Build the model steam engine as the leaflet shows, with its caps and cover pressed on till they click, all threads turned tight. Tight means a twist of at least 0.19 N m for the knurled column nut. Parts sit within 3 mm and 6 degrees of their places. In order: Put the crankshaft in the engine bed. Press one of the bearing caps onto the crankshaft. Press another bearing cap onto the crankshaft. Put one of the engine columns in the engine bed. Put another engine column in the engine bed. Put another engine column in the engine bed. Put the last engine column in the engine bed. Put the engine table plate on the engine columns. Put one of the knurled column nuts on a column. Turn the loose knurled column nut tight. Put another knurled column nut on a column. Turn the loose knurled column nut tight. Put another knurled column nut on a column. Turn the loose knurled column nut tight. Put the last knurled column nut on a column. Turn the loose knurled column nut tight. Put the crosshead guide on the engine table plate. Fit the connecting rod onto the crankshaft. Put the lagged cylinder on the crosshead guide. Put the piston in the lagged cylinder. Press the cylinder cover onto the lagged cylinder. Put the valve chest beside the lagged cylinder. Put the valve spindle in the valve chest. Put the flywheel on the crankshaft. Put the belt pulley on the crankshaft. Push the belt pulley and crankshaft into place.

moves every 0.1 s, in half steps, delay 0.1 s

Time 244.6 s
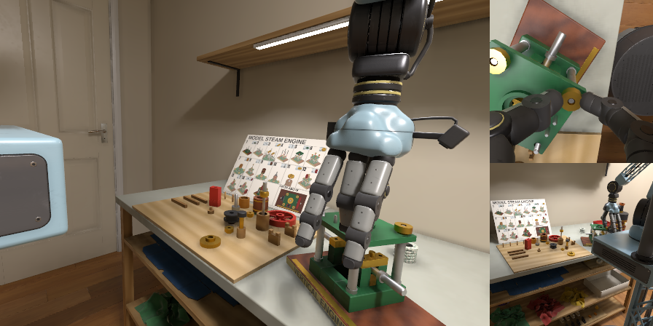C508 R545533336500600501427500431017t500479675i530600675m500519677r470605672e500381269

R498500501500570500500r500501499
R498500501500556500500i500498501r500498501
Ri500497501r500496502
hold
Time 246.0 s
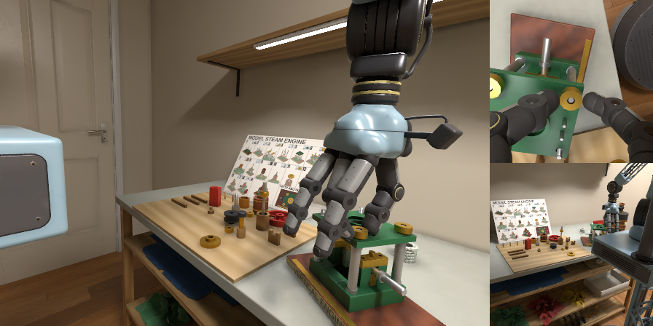C508 R545533336500600501408500460026t500474675i530597676m500524677r470603673e497377274

Rt500493501i500516490m500503501r500514490
R500498500i500515490r500510491
R500492500t500496501i500512491r500508493
R500488500t500500501i500508493r500509492
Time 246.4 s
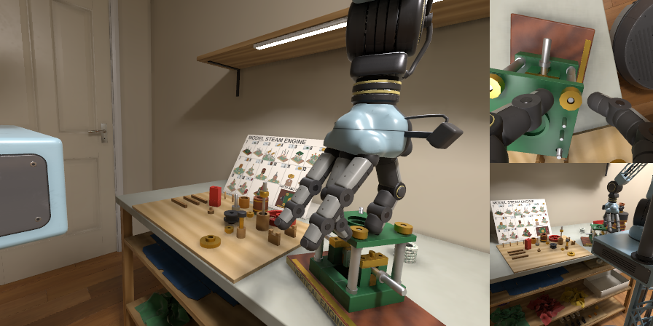C508 R545533336500600501408500460037t500468676i530618663m500528678r470617664e497377274

Rt500502500i500504496r500509492
Rt500503500r500505496
Rr500504496
Ri500501499r500502498
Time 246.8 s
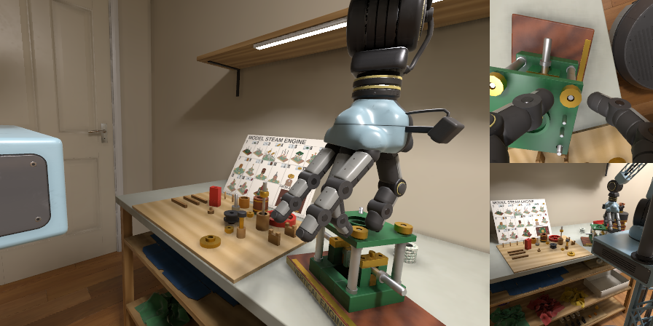C508 R545531336500600501408500460036t500469676i530624657m500528678r470624658e496377274

R500492500m500501500r500501499
R500476500
R491466510500502500500
R473466525t500499500
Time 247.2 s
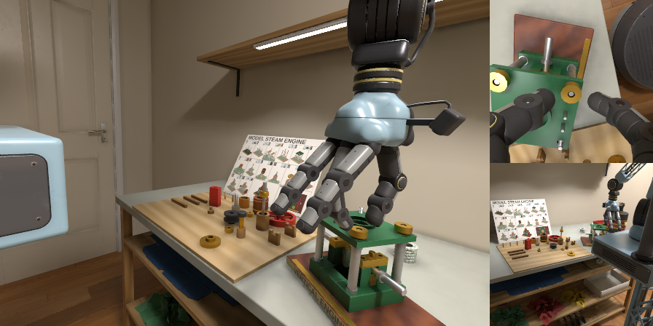C508 R545528336500600501408500461036t500470676i530624657m500529678r470625657e495376273

R454474550
R435484574500502500500
R425494593
R419506601
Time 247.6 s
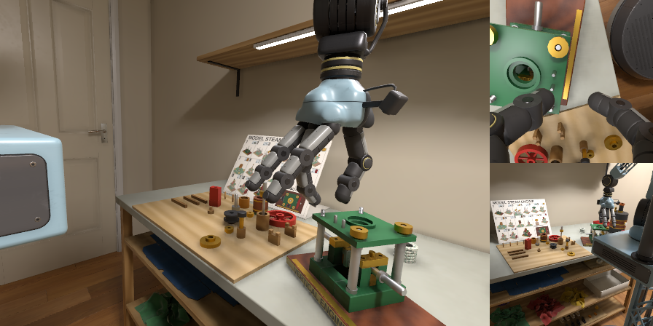C508 R534523348500600501407501462037t500469676i530624657m500529678r470625657e489371280

R424514601500500500500e518506562
R429520598e525514559
R431524592e532520559
R430528595e554538551
